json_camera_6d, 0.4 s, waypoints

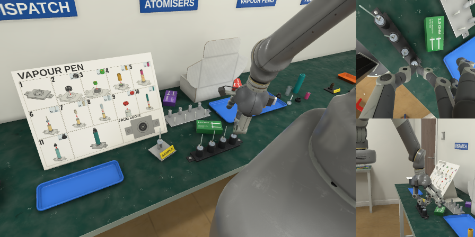R 206 30 745, -12 70 70, 19 -68 71, 0, tips 0 -11 176, 30 106 171, 0 9 178, -30 104 171. Camera 1354, 6 -79 -61
{"arm": {"position": [0.206, 0.030, 0.745], "rotation": [-0.974, -0.220, 0.055, 0.194, -0.679, 0.708], "gripper": 0.000, "thumb": [0.000, -0.011, 0.176], "index": [0.030, 0.106, 0.171], "middle": [0.000, 0.009, 0.178], "ring": [-0.030, 0.104, 0.171]}}

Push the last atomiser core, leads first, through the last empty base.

{"arm": {"position": [0.206, 0.033, 0.748], "rotation": [-0.974, -0.220, 0.056, 0.194, -0.679, 0.708], "gripper": 0.000, "thumb": [0.000, -0.008, 0.175], "index": [0.030, 0.110, 0.168], "middle": [0.000, 0.003, 0.176], "ring": [-0.030, 0.108, 0.169]}}
